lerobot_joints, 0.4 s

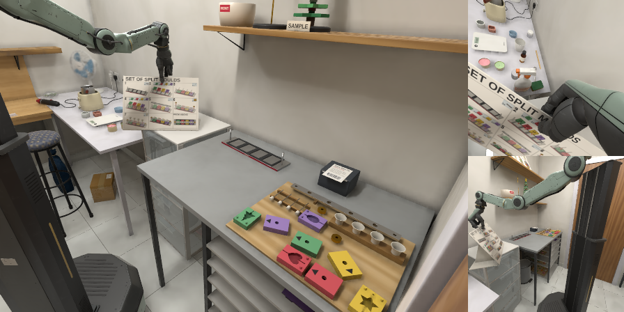R joints 30 55 48 9 -88 -30, 714 -332 269, -35 0 -94, 94 1 -35, 1, tips 19 44 148, 30 63 150, 9 64 149, -14 52 68. Torso joints 838. Base. Camera -752 -717 594, 88 -2 -48, 0 -100 3
{"j1.pos": 30.5, "j2.pos": 54.6, "j3.pos": 48.1, "j4.pos": 8.6, "j5.pos": -88.3, "j6.pos": -30.0, "grip.pos": 1, "thumb_x.pos": 19.3, "thumb_y.pos": 43.8, "thumb_z.pos": 148.1, "index_x.pos": 29.6, "index_y.pos": 63.2, "index_z.pos": 150.4, "middle_x.pos": 9.1, "middle_y.pos": 64.2, "middle_z.pos": 148.6, "ring_x.pos": -14.2, "ring_y.pos": 52.1, "ring_z.pos": 67.7, "t1.pos": 838.1, "forward.pos": 0.0, "left.pos": 0.0, "turn_left.pos": 0.0}

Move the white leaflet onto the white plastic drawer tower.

{"j1.pos": 30.5, "j2.pos": 54.5, "j3.pos": 48.2, "j4.pos": 8.6, "j5.pos": -88.3, "j6.pos": -30.1, "grip.pos": 12, "thumb_x.pos": 19.3, "thumb_y.pos": 36.6, "thumb_z.pos": 147.6, "index_x.pos": 29.1, "index_y.pos": 74.7, "index_z.pos": 150.7, "middle_x.pos": 9.0, "middle_y.pos": 73.8, "middle_z.pos": 148.4, "ring_x.pos": -14.2, "ring_y.pos": 50.1, "ring_z.pos": 70.7, "t1.pos": 838.1, "forward.pos": 0.0, "left.pos": 0.0, "turn_left.pos": 0.0}
